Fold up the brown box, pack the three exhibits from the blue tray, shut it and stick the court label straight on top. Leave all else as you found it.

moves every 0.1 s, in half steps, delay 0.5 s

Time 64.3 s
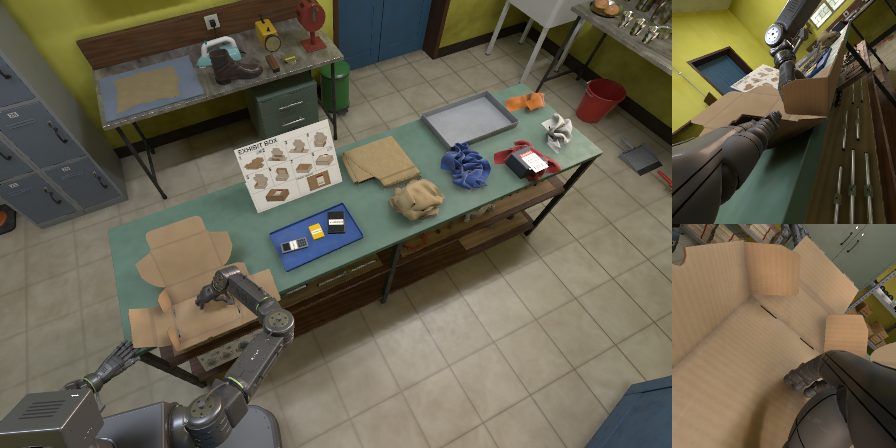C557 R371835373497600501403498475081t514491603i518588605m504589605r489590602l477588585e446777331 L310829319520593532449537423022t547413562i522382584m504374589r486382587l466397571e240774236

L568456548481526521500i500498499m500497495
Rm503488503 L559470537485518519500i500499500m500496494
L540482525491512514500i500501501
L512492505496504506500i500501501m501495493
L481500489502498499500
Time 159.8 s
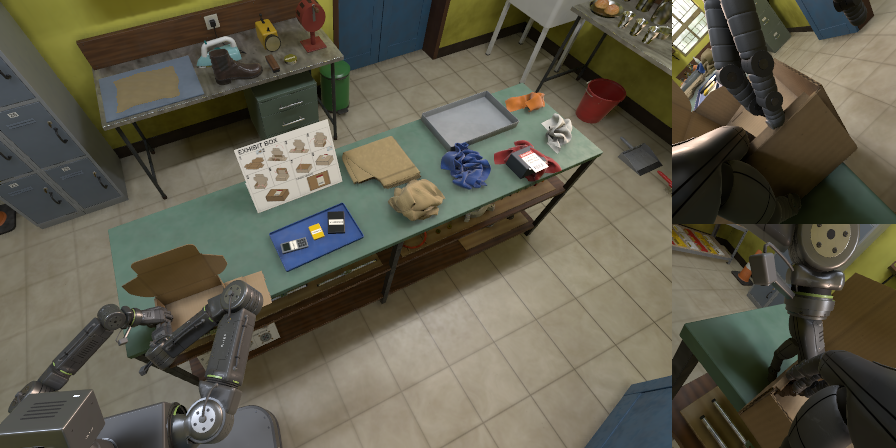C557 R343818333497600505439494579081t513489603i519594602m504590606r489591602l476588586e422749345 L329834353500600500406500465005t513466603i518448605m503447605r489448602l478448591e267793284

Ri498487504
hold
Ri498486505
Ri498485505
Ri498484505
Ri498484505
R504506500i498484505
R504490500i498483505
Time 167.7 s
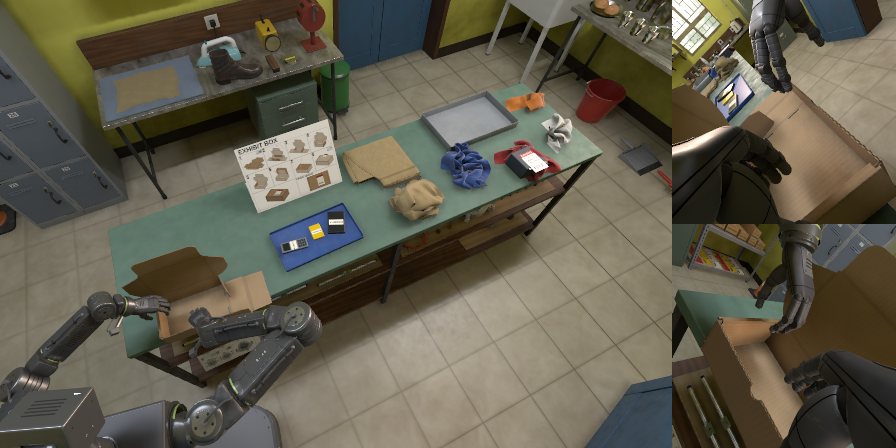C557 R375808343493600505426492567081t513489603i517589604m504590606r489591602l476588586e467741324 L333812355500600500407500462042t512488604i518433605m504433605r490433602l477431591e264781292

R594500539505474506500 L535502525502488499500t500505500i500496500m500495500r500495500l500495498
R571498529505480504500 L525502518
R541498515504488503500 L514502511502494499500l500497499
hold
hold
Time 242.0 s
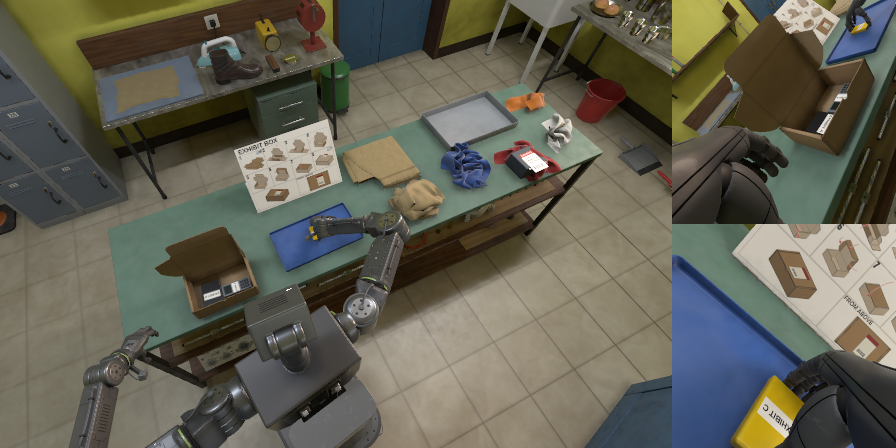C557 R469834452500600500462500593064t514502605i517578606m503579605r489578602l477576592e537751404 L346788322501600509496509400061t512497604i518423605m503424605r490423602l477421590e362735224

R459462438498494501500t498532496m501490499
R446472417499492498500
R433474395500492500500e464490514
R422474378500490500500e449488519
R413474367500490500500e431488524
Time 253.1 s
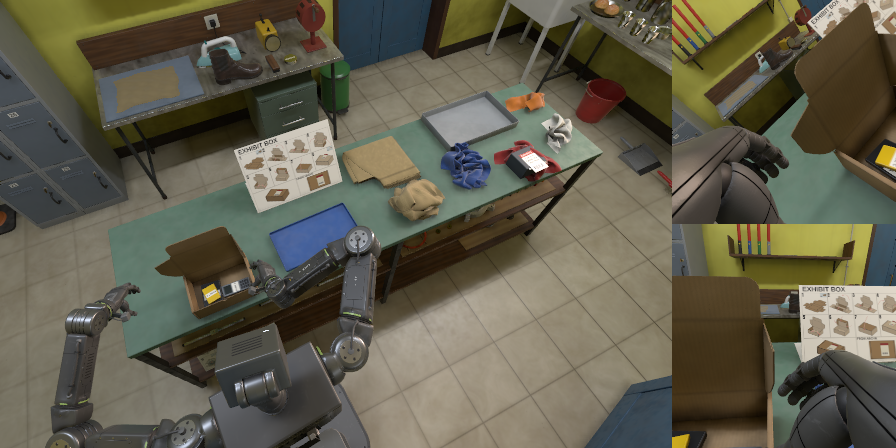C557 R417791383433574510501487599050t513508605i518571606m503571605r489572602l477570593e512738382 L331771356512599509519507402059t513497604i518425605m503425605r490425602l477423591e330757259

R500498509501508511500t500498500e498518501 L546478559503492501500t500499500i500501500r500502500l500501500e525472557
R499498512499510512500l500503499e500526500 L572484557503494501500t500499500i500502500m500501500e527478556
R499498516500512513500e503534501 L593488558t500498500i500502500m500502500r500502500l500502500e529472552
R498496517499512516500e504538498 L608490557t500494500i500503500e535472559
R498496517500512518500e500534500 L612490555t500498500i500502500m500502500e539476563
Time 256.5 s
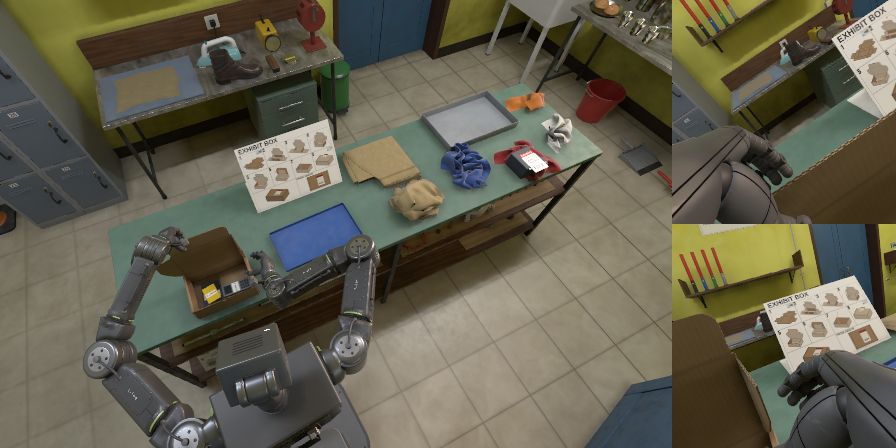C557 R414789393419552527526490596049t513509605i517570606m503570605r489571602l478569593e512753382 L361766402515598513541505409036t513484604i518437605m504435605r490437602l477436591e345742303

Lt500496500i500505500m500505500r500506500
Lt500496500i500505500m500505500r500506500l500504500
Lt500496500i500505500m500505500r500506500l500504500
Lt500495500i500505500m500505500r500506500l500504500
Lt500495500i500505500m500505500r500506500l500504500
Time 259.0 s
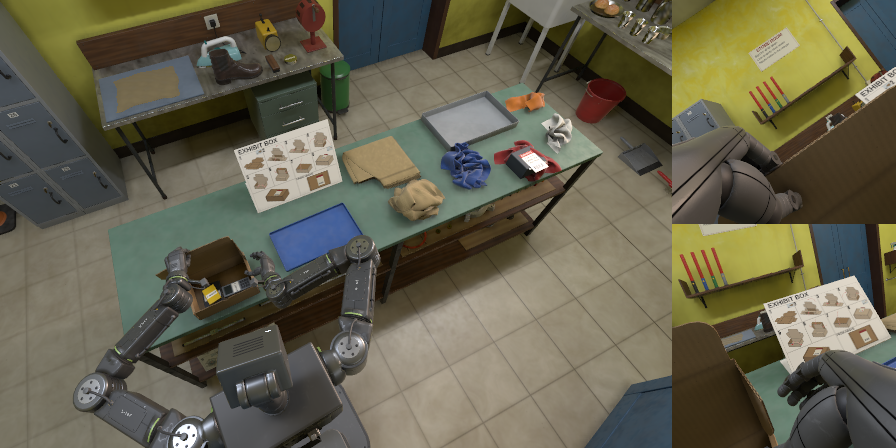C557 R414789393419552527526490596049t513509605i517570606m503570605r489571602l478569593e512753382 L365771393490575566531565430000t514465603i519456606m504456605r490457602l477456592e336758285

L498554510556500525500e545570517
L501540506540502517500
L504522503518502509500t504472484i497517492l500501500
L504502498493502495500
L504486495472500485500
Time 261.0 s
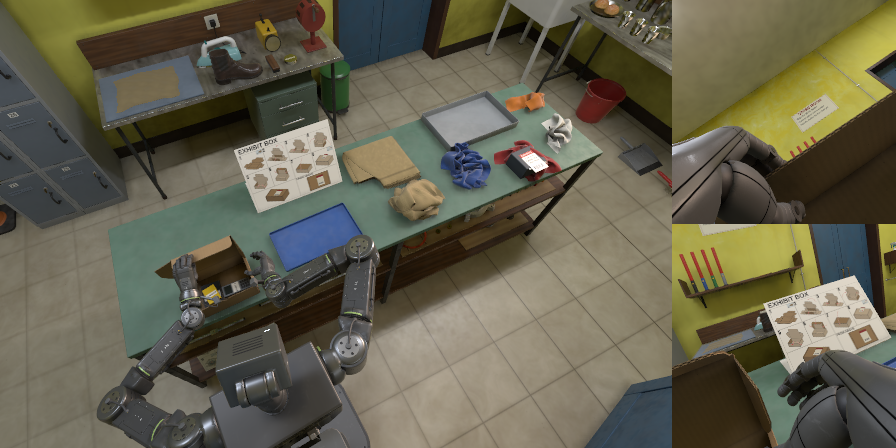C557 R414789393419552527526490596049t513509605i517570606m503570605r489571602l478569593e512753382 L366778392480540590517591463018t513475604i518444605m504444605r489446602l477444592e340780278

L503486489491500496500t500503500m500497500
L504482482488500495500t500504500i500497499m500497500r500499500l500497500
L502478474488500495500
L494474458489500497500t500503500i500497500m500498500r500497501l500497500e476464472
L487470444491500496500t500502500m500498500l500498500
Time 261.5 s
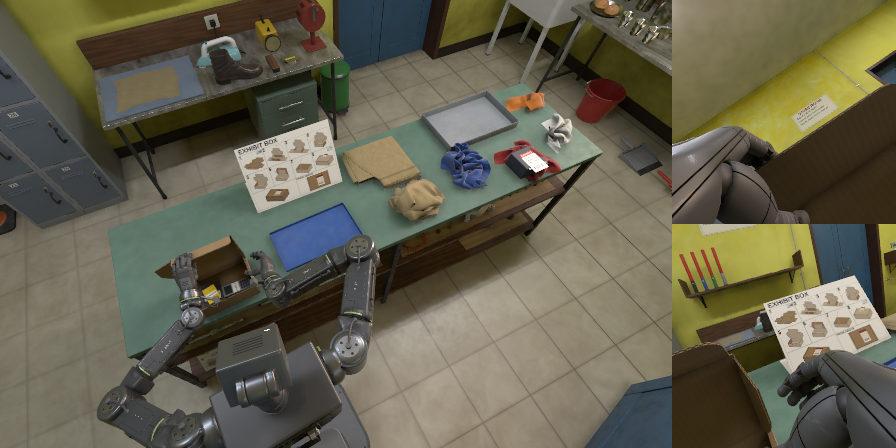C557 R414789393419552527526490596049t513509605i517570606m503570605r489571602l478569593e512753382 L366778392480540590517591463030t513481604i518439606m504439605r490437602l477437591e340780278

L474470437493500495500m500499500
L463474438494502492500t500502500i500499500m500499500r500499500l500498500
L447482449492504488500m500499500
L431490457488504481500t500503500i500498500m500498500r500498500l500497500
L407498463483506471500m500498500l500498500
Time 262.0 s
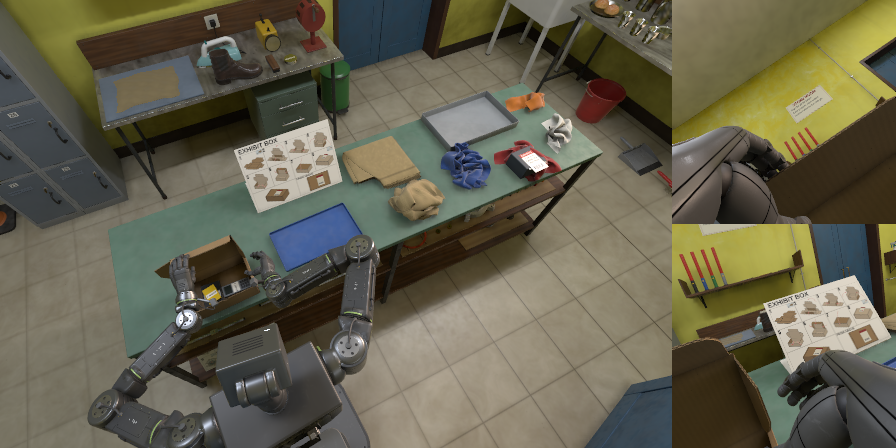C557 R414789393419552527526490596049t513509605i517570606m503570605r489571602l478569593e512753382 L366774386482548586520588456038t513486604i518435605m503435605r490435602l477434591e338776276

L389502463478508462500t500502500i500498500m500498500r500498500l500498500
L382504464477508460500t500502500i500498500m500498500r500498500e491436430
L391502468478508462500i500498500m500498500l500499500
L410502479479506464500l500499500
L432502495479506464500
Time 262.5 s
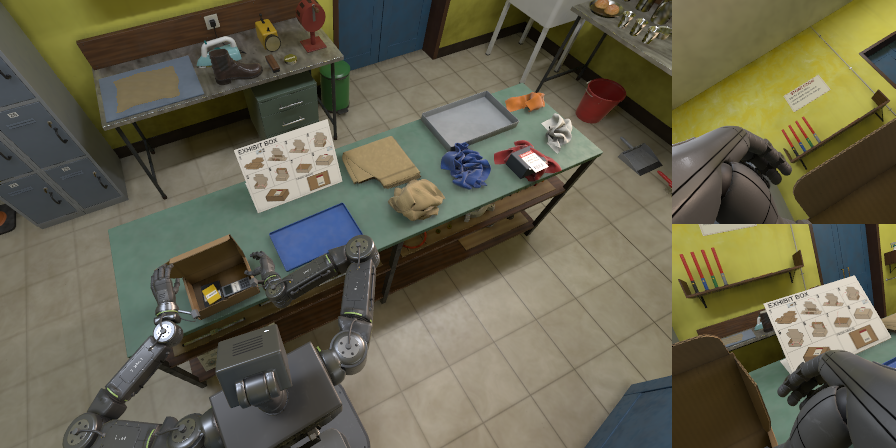C557 R414789393419552527526490596049t513509605i517570606m503570605r489571602l478569593e512753382 L355771375488555583527582449043t512488604i518433605m503433605r490433602l477430592e332767261

L453504513475508461500
L468506530473510456500
L475504540472508454500
L479502542473506456500
L486502543473506456500
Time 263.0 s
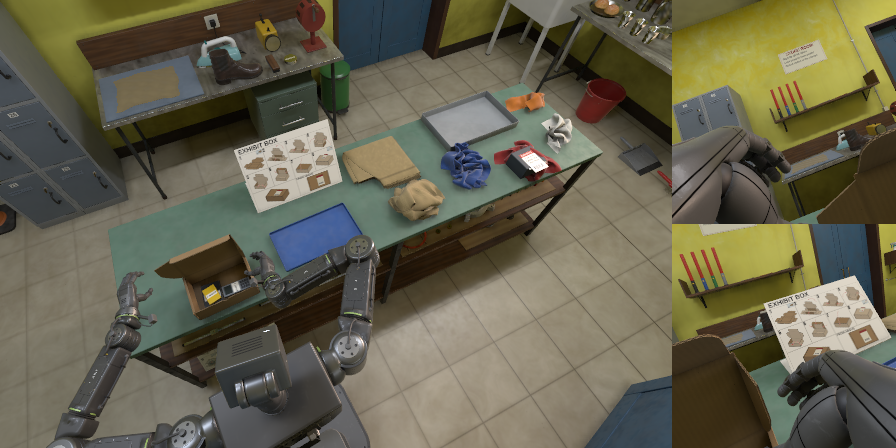C557 R414789393419552527526490596049t513509605i517570606m503570605r489571602l478569593e512753382 L335772369508568573542564436047t512490604i518431605m503431605r490431603l477429592e330755248

L492504545473508456500
L493508548473510453500
L495508547474510455500
L499506532483508466500
hold
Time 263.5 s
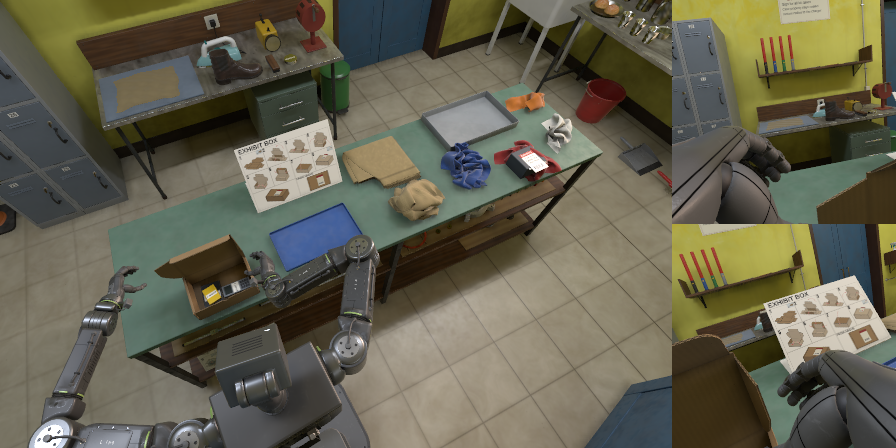C557 R414789393419552527526490596049t513509605i517570606m503570605r489571602l478569593e512753382 L327775376537574556554531422047t512491604i518430605m503430605r490430603l477428592e329744257

hold
hold
L504498498
Rl499504499 Lt500499500r500501500l500501500
R493498513500498500500t500503500m500499500r500498500l499501499 L513508503501498502500t500496500i500501500m500501500r500502500l500502500
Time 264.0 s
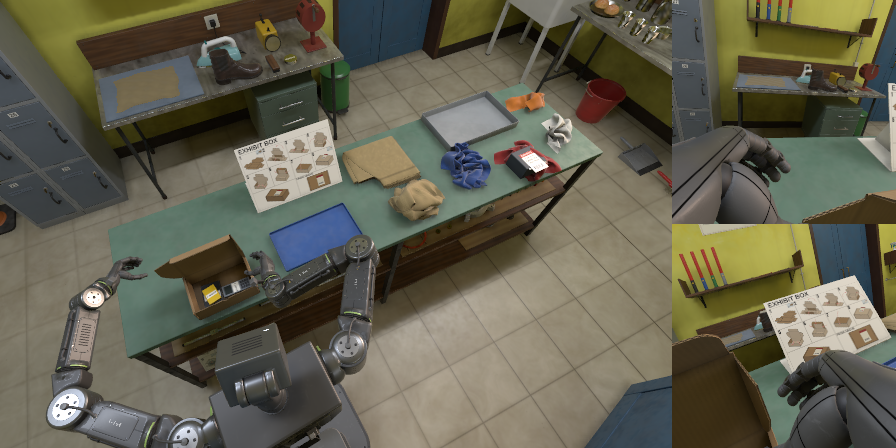C557 R414789393419552527526490596049t513509605i517570606m503570605r489571602l478569593e512753382 L326776385562567539554500416047t512491604i518430605m503430605r490430603l477428592e331746274

R481496532500496500500t501510499i500496499m500497499r500496500l499499499e502514499 L527522504501494502500t501490500i500505500m500502500r500504500l500504500
R468496548500494500500t500500499i500500499m500499500l499500499e499526498 L538534508t500496500m500505500l500504500
R464496557500494500500t500507500i500496500m500497500r500495500l499498498e494536496 L539536511500494500500t500494500m500503500r500505500l500505500
R462496558t499501500r500497500l499506498e486530498 L537534515t500499500i500502500m500502500r500503500l500503500
R461498556t500503500i500498500m500499500r500496500l499500498 L533530517t500501500r500504500l500504500
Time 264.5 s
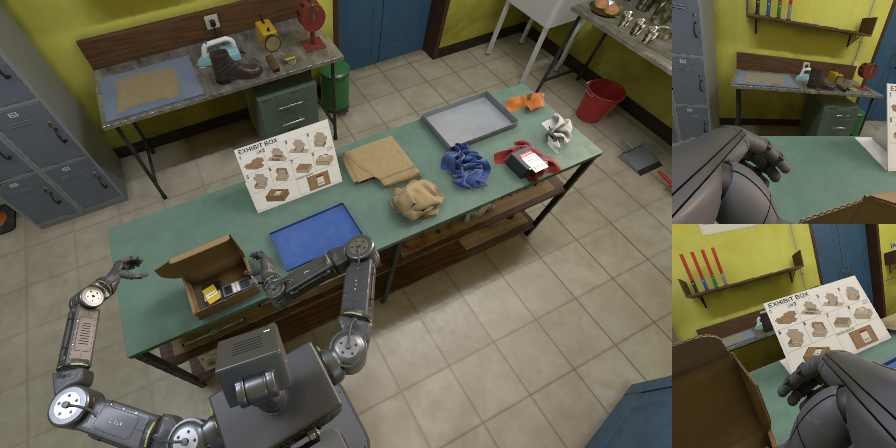C557 R414789393419552527526490596049t513509605i517570606m503570605r489571602l478570593e512753382 L326776385563567539554499416047t512490604i518431605m503430605r490431603l477429592e332746275

R463498551t500509499i500495500m500497500r500497500l500497499 L531528516t500495499i500505499m500503499r500504500l500504500
R463496546t500502500i500495500m500495500r500497500l500496500 L528526515t500499500i500503500m500503500
R473496534t500503500i500495500r500494500l500496500 L521520510t500497500i500505500m500505500r500506500l500506500
R485496519t500502501i500495500m500495500l500496500 L513510504t500497501i500504501r500506500
Ri500495500m500495500r500494500 Li500505500m500504500r500506500l500505500
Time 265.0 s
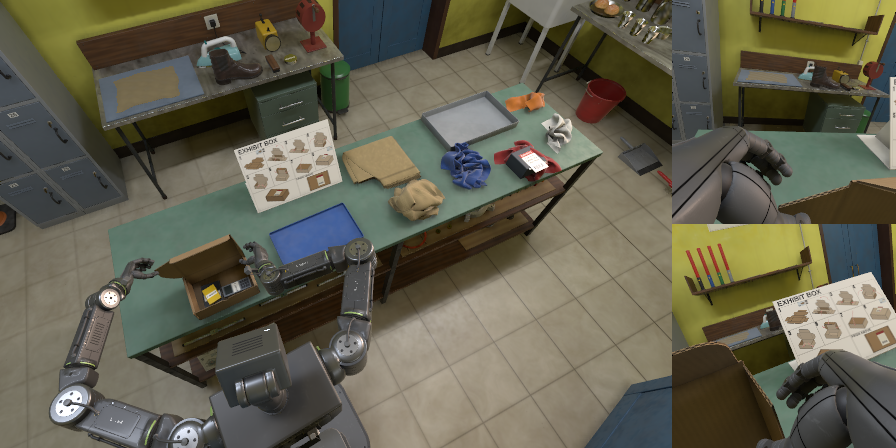C557 R407788404418552524522490597038t513516604i517566605m503566605r489565602l477569592e511757382 L333783387561567542557499418035t513483604i518436605m503434605r490437603l477435592e332747275

Rt500503500i500495500m500495500r500494500l500496500 Lt500496500i500506500m500505500r500506500l500505500
R502498499t500505500i500495500m500495500r500494500l500495500 Lt500495500i500506500r500506500l500505500
Rt500505500i500495500m500495500r500494500l500495500 Lt500495500i500506500m500505500r500506500l500505500
Ri500495500m500495500r500494500l500495500 Lt500496500i500506500m500505500r500506499l500505500
Rt500505500i500499500m500495500r500494500l500495500 Lt500495500i500506500m500505500r500506499l500505500
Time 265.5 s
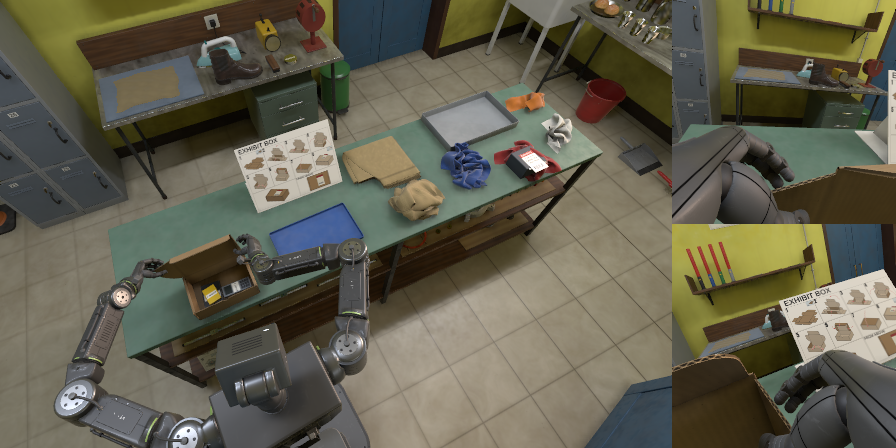C557 R400788412418552524522490597026t513521605i517559605m503560605r489558602l477563592e505758383 L337788390561567542557499418026t513480605i518442606m503439605r490444603l477442592e332748278

Rt500505500m500495500r500494500l500495500 Lt500495500i500506500m500505500r500506500l500505500
Rt500505500m500495500r500494500l500495500 Lt500495500i500507500m500505500r500500499l500505500
Rt500506500m500495500l500495500 Lt500494499m500505500r500499500l500504500
Rt500501500m500495500l500494500 Lt500500499m500505500
Rt500505498i500496499m500499499r500502499l500496500 Lm500505500l501500500
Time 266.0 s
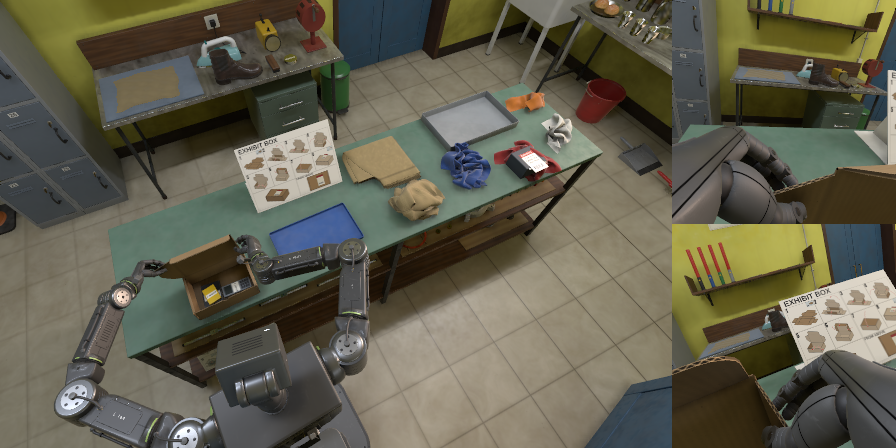C557 R400788412418552524522490597013t513527605i517552606m503553605r489549603l477556592e505758383 L337788390561567542557499418012t513473605i518451606m504447605r489453602l477450592e332748278

Rt501513495i500492498m500496498 Lm500505500
Rt502521490i500488496m500495496 Lt501489497i499505498m500501499r500502499l500501500
Rt502519491i500488495m501493496 Lt502480494i499508497m500501498r500503499l500501500
Rt501516493i499488496m501492496 Lt503475490i499512495m500502497r501503499
Rt500514494i499488496 Lt503478490i499513494m500504497l501503499
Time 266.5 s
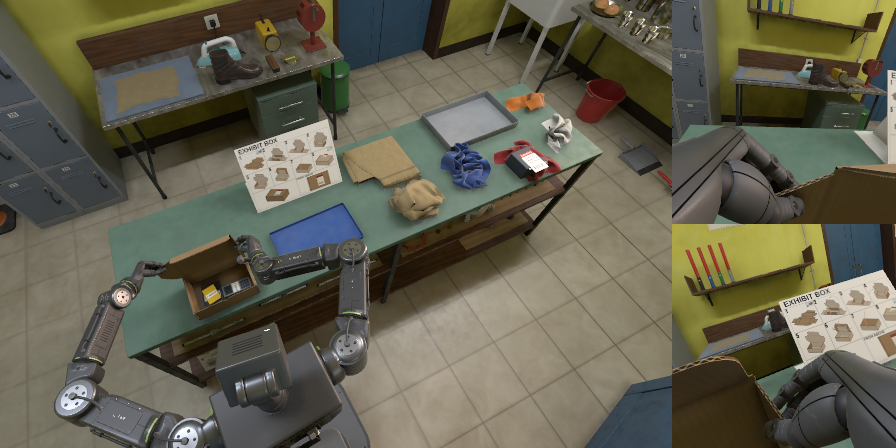C557 R401788412418552524523490597007t513531605i517554606m503548606r489542603l477547592e505758383 L337788390561567542557499418002t513470605i518457606m504454605r489454602l476455592e332748278

L504498495503492501500t503479491i498514494r501504499
R500500496501500502500m500491496 L509498491503480501500l501503499
R501500493 L511500486504470500500i500514494m501504498e499444489
R503502492502502504500e499516498 L515502481504468498500m501504499e499446485
R503502492e498520496 L520504478505470497500e497484481
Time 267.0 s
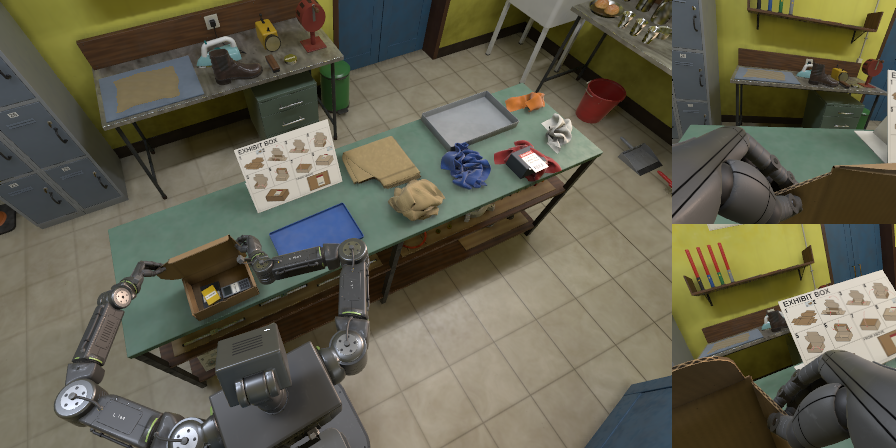C557 R401788412418552525523490597000t514537603i518551605m504548605r489545602l477546592e505758383 L337788390561567542557499418000t512467604i519458606m503455604r490455602l477454592e332748278

R501502493502502504500e498522496 L521502480507470496500e493526474
R501502493502502504500e494518496 L520502483508468498500
R500502491501504506500e495522496 L523504484512462496500
R500502491502506508500e495528494 L528504481515454494500
R501504488503508510500e494536492 L536506479523452493500
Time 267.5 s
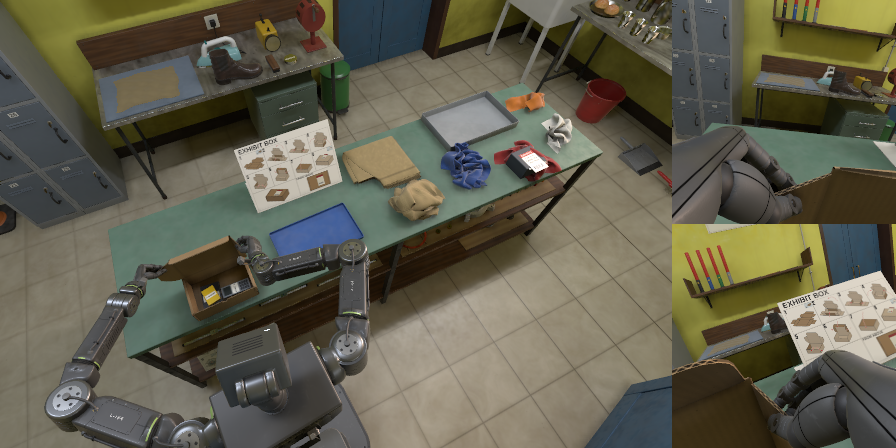C557 R401788411418551526524490597000t513537603i517551605m503547605r489545602l477546592e505759382 L338788388553566553569501428000t512468604i517458605m504456604r490456602l476455592e332741276

R502506486506510512500e490542489 L541508479530452493500
R504510478509514518500e487556484 L544512480538460496500
R505512470513516520500e486570478 L545514479545466499500e518592500
R502516465515518524500e480590465 L547518478547472500500t503480491i499516493m500503499r500502499e524608499
R500518460517518525500e479632437 L548520480547476503500i499515494e534614500
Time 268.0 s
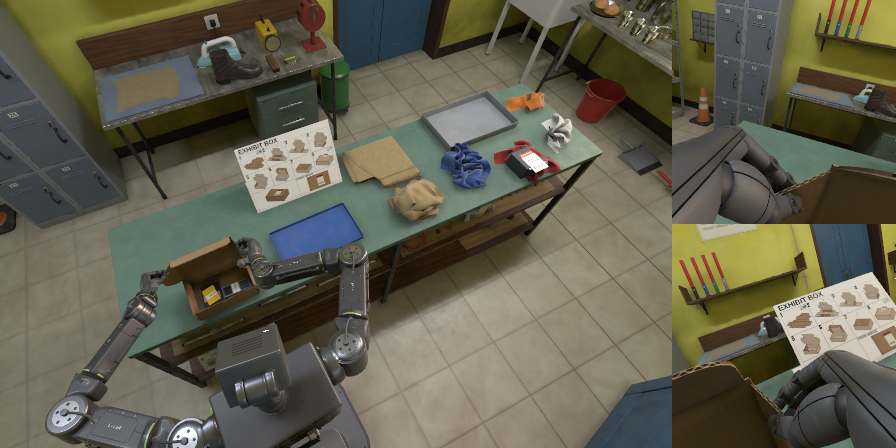C557 R401789410417548529527489596000t513537603i517551605m502547605r489545602l477546592e505764382 L341788384540562567584503446000t512467604i517457606m504456604r490456602l477456592e330749269

R499520462518520522500e475640421 L548520484539480505500e538604508
R497522463517518516500t499514494m502491496e474626414 L547522487529482508500e539592511
R502528461516512501500e480598422 L543526482514488513500t501481492i498517493e536574504
R508534458515506486500t497513494i500486494m502489495e493578429 L538532474499492521500t500480490m500505497e528558493
R511540456513502473500t500517492i500486496m501491497e502560443 L535538471487498527500e520544483
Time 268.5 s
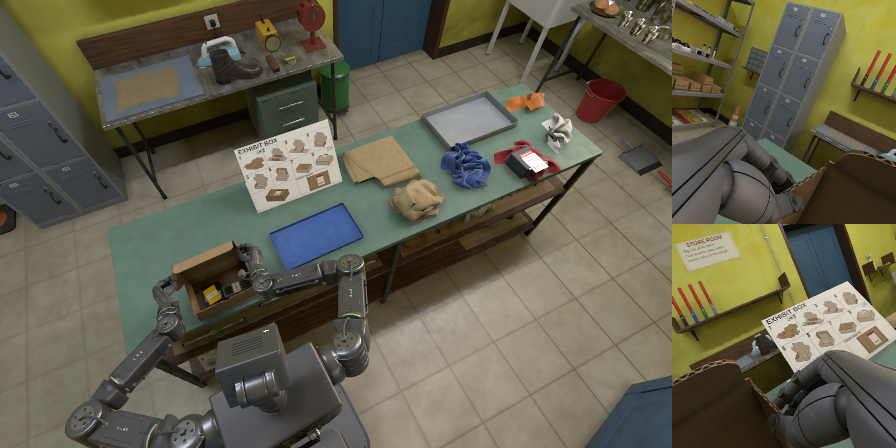C557 R402790406416534543541486590001t514537603i517551605m502548605r489545602l477546592e503776378 L349790380517537591597512477000t514467604i517455606m504456604r490458601l478457591e332766267

R512544458514498466500e509546452 L532542470479502533500e519536479
R511550461515498463500e510536459 L527546473478502536500e519534479
R509552466517500464500t500514493i499483495m500490496e508532460 L523552475480500535500e523538479
R508554471518504473500e502536452 L520554478486494530500t499482492m500503499e532548484
R506552477515508481500e495538446 L518554482494490523500e539554489
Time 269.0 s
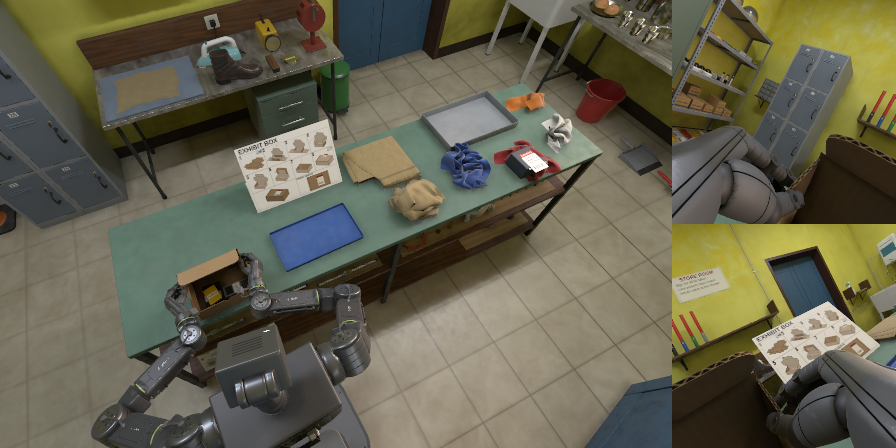C557 R404795399422526556551476582003t515537603i518555606m504551606r489545602l477546592e500800362 L355795374502525597597524491000t516465604i518451607m504454605r490459601l478457591e339783267

R502538483509508491500 L512540489t498481491m500499500e530540493
R500522491504504495500i500480493m500495498 Lt497482492m500501499
hold
Rt498513493i500483494m500497498
hold
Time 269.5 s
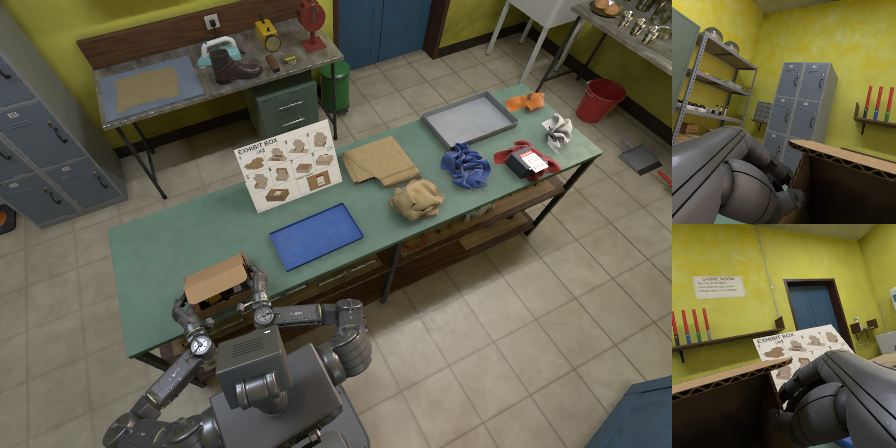C557 R407805392431536563546455577000t517540602i517557607m504548605r489545602l477546592e501809352 L359805368492536593589545490000t517465604i519449608m504458604r490459601l478457591e344791262

Rt497513493m500499499
Lt498491496i499511497
Lt500499500i500499500
Lt500501500m500499500r500499500l500499500
L502504504498500501500t500502500i500499500m500498500r500498500l500498500
R498500496t496512494i499480494 Lt499503500i500500499m500498500r500497500l500497500
Lt499503500i500500499m500497500r500496500l500496500
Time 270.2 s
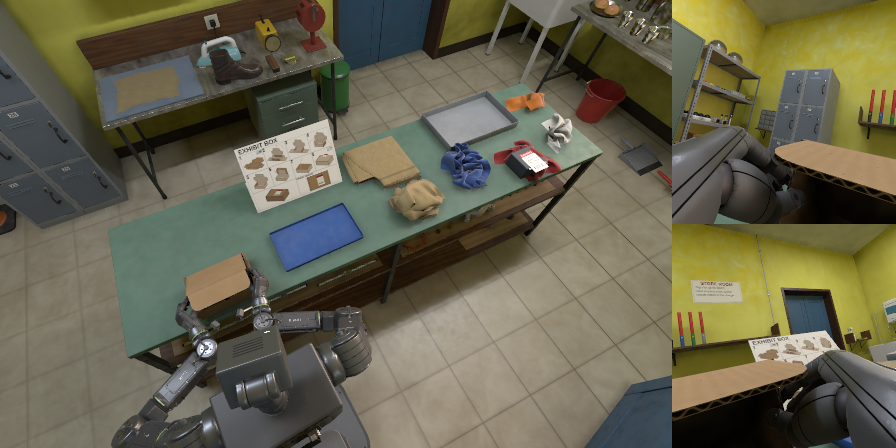C557 R408809391434536566547451573000t517540602i518557606m503545604r489545602l477546592e500812347 L360808367488535593587549493000t517465604i519450608m503459603r490459601l478457591e347796261

Lt498508500i499495497m500491501r500490501l500490500
L502500499t497507500i499497497m500491501r500492501l499491500
Lt497506501i499500497m500492502r500492501l500493500
Lt497503500i500503498l499496500
L508500485t498503500m500497501r500496500l500497500e505506488
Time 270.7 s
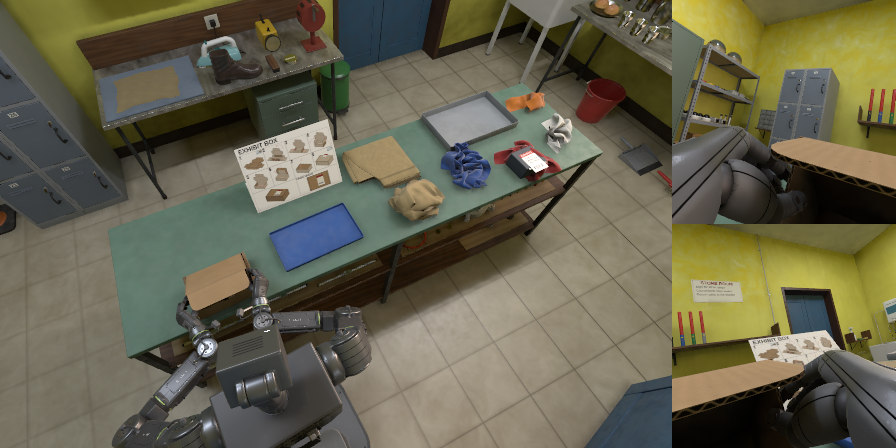C557 R408809391434536566547451573000t517540602i518557606m503546604r489545602l477546592e500812347 L360809367488535593587549493004t517467604i518444608m503456603r490456601l478455591e347796261

L521500462i500504499e514518466
L523498445t499503500i500502499m500497500r500497500l500497500e519522445
L516496440i501503499e518516439
L496492444498500501500t500504500i501500500m500496500r500496500l500496500e510504436
L472488449e504494433
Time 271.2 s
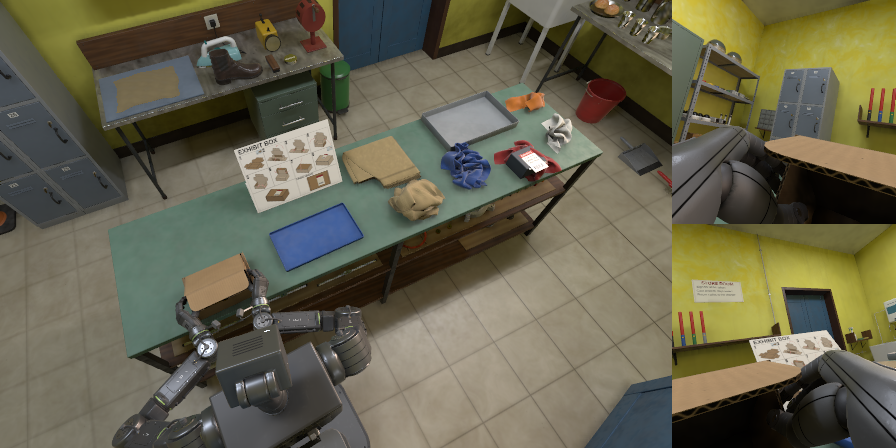C557 R408809391434536566547451574000t517539602i518555606m503546604r489545602l477546592e500812347 L360809367488536593587549493019t514475604i517441604m503446605r490446602l477444591e348796261

L458480458493506499500t500505500i500495501m500495500r500495500l500495500e488474437
L456472471483512498500i500496501
L460460487470522498500t500506500i500494501m500495500r500495500l500495500
L466452500455530496500m500496500l500496500
Rm500499500 L470446507445538494500t500505500i500495500m500495500r500495500l500496500
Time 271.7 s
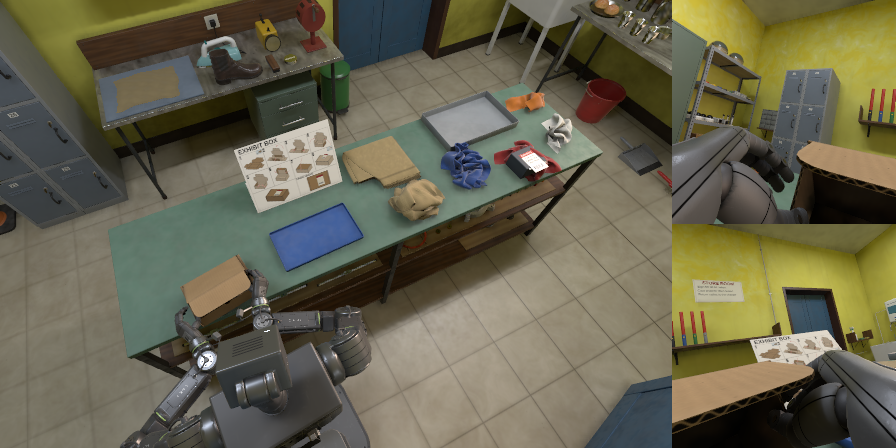C557 R407809391434536566547451574000t516539602i518554606m503546604r489545602l477546592e500812347 L362808356488536592587549492025t513479604i518442604m503442605r490441602l477440591e350799251

L473444509443540494500t500504500i500496500m500496500r500496500l500497500
L477442512443542494500t500504500i500496500m500496500r500496500l500496500
L479444515443540494500t500505500i500495500m500496500r500496500
L490448521445540494500m500496500r500496500l500495500
L507458528450536494500t500505500i500496500m500495500r500495500
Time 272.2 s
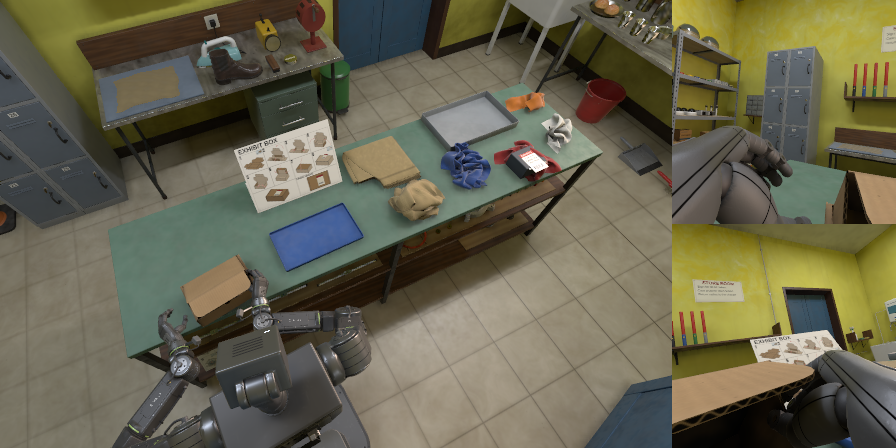C557 R407809391434536566547451574000t516539602i518554606m503546604r489545602l477546592e500812347 L353802352501554584585543471038t513486604i518435605m503435605r490435602l477433591e342787241

L531468538453536493500i500497500
L553478551452536493500t500505500i500495500m500495500r500495500l500498500
L570484561449536493500m500497500e501490641
L579486565450538494500t500506500i500494500m500495500r500494500l500496499e510474650
L582492563455532496500t500503500i500497500m500497500r500497500l500496498e516458640
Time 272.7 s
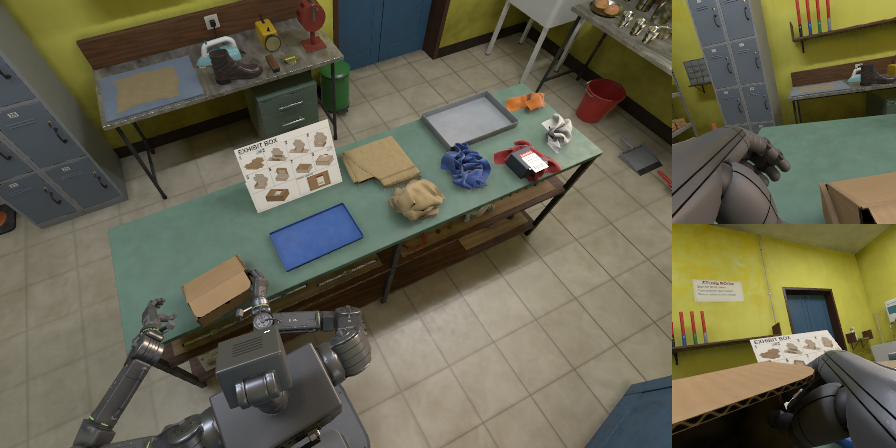C557 R407809391434536566547451574000t516539602i518554606m503546604r489545602l477546592e500812347 L349792355524583551573520434051t512492604i518429605m503429605r490428602l477427591e333767244

L581500557465524498500t500506500i500494500m500494500r500494500l500493497e520454618
L578512550479516499500t500503500i500497500m500497500r500497500l500496498e521456593
L576522542t500507500i499496500m500493500r500494500l499494497e521464570
L571528538497502499500t500503500i500498500m500497500r500497500e519466558
Ri499483493m501500500 L564530532t500505499i500495499m500494500r500495500l499495498e519472551
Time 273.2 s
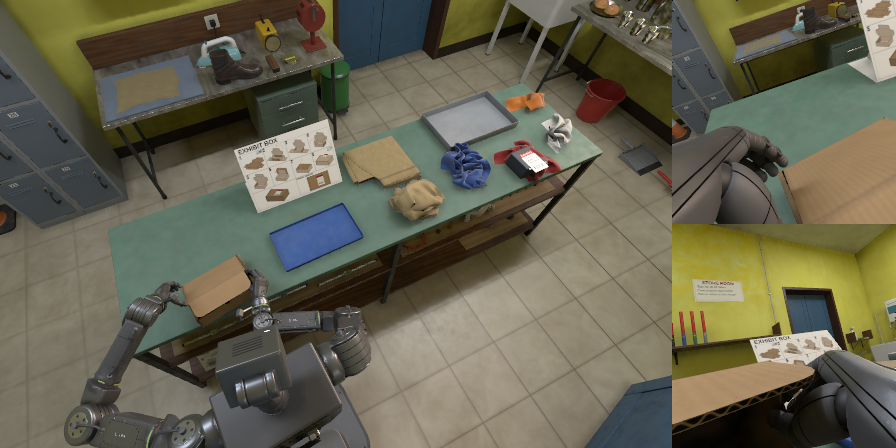C557 R407809391434536566547451574000t516539602i518554606m503546604r489545602l477546592e500812347 L359789364536592514555492417062t512498604i518423605m503423605r490422602l477423591e332765268

L549522524l500498499e517484538
Re500498500 L529512512r500497500l500498499e511490521
hold
hold
hold
